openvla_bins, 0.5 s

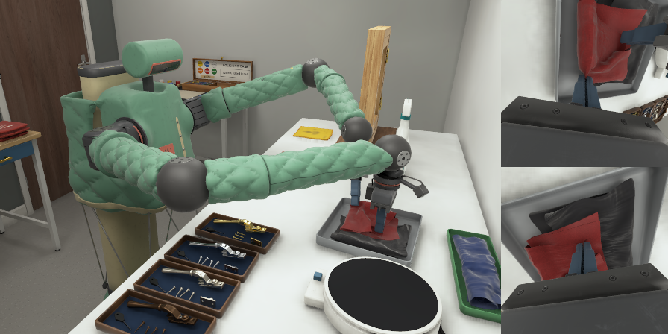R 341 157 986, 0 92 39, -48 34 -81, 2. L 308 101 1095, -4 100 -8, -51 -9 -85, 2. Base. Camera 558, 0 -92 -39

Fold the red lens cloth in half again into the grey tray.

139 124 120 128 128 128 0 128 128 128 128 128 128 5 128 128 128
